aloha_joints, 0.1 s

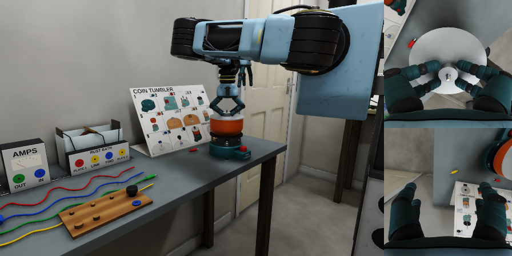R joints 109 63 -92 102 -78 103 131, 459 -297 273, 0 0 -100, 0 100 0, 112, tips 19 -66 131, 19 66 131, -19 66 131, -19 -66 131. L joints 97 7 -97 93 -84 83 -64, 404 -60 153, 0 -2 -100, -85 -52 1, 24, tips 19 20 109, 19 -20 108, -19 -20 108, -19 20 109. Torso joints 688. Base. Camera -31 717 321, 60 -77 -23, -79 -62 -1
[1.687, 0.129, -1.689, 1.619, -1.463, 1.444, -1.115, 0.21, 0.019, 0.020, 0.109, 0.019, -0.020, 0.108, -0.019, -0.020, 0.108, -0.019, 0.020, 0.109, 1.895, 1.095, -1.601, 1.783, -1.369, 1.790, 2.278, 1.00, 0.019, -0.066, 0.131, 0.019, 0.066, 0.131, -0.019, 0.066, 0.131, -0.019, -0.066, 0.131, 0.688, 0.000, 0.000, 0.000]

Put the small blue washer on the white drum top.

[1.739, 0.185, -1.641, 1.665, -1.412, 1.500, -1.097, 0.22, 0.019, 0.021, 0.109, 0.019, -0.021, 0.109, -0.019, -0.021, 0.109, -0.019, 0.021, 0.109, 1.895, 1.095, -1.601, 1.784, -1.369, 1.790, 2.280, 1.00, 0.019, -0.066, 0.131, 0.019, 0.066, 0.131, -0.019, 0.066, 0.131, -0.019, -0.066, 0.131, 0.688, 0.000, 0.000, 0.000]
